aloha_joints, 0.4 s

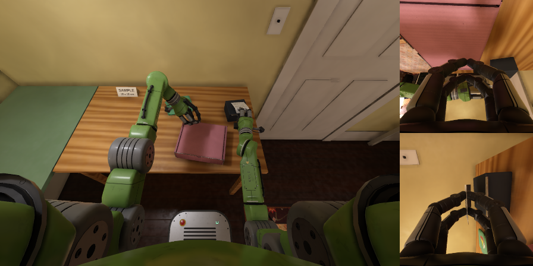R joints 0 -12 11 101 152 25 15, 631 -231 131, 97 -13 -18, -18 3 -98, 0, tips 19 -5 146, 18 6 146, -18 6 146, -18 -5 145. L joints -4 9 79 8 77 -121 -140, 561 21 146, -9 -57 -82, 99 -16 0, 0, tips 18 7 145, 18 -6 146, -18 -7 146, -18 6 146. Torso joints 709. Base. Head 0 57. Camera 104 0 742, 54 0 -84, 0 -100 0
[-0.067, 0.152, 1.383, 0.136, 1.337, -2.106, -2.447, 0.00, 0.018, 0.007, 0.145, 0.018, -0.006, 0.146, -0.018, -0.007, 0.146, -0.018, 0.006, 0.146, -0.001, -0.216, 0.199, 1.759, 2.656, 0.439, 0.269, 0.00, 0.019, -0.005, 0.146, 0.018, 0.006, 0.146, -0.018, 0.006, 0.146, -0.018, -0.005, 0.145, 0.709, 0.000, 0.000, 0.000, 0.000, 0.998]

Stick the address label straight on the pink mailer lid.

[-0.067, 0.153, 1.381, 0.136, 1.337, -2.105, -2.447, 0.00, 0.018, 0.005, 0.144, 0.018, -0.002, 0.145, -0.018, -0.003, 0.144, -0.018, 0.003, 0.144, -0.047, -0.350, 0.227, 1.918, 2.532, 0.541, 0.334, 0.00, 0.018, 0.010, 0.138, 0.018, -0.015, 0.135, -0.018, -0.019, 0.131, -0.018, 0.007, 0.140, 0.709, 0.000, 0.000, 0.000, 0.002, 0.998]
